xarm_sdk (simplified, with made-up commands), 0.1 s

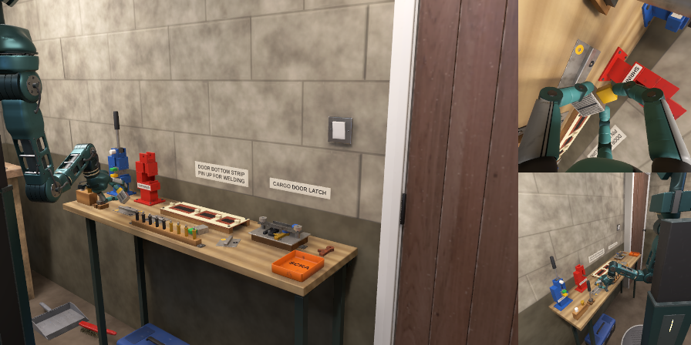R 174 435 92, 37 71 -59, 31 51 80, 37, tips 0 -28 152, 20 11 151, -26 15 152. Base. Camera 907 -1239 577, -8 97 -23, 100 8 -1
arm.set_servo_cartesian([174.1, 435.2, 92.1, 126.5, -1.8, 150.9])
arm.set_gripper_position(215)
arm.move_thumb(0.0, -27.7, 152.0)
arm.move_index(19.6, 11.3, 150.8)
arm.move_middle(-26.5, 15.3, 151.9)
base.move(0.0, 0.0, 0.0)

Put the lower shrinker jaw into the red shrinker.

arm.set_servo_cartesian([175.4, 440.2, 94.9, 126.3, 3.3, 159.1])
arm.set_gripper_position(127)
arm.move_thumb(-1.0, -11.1, 144.9)
arm.move_index(14.7, 12.8, 149.8)
arm.move_middle(-9.5, -4.7, 141.9)
base.move(-0.2, 0.0, 0.0)
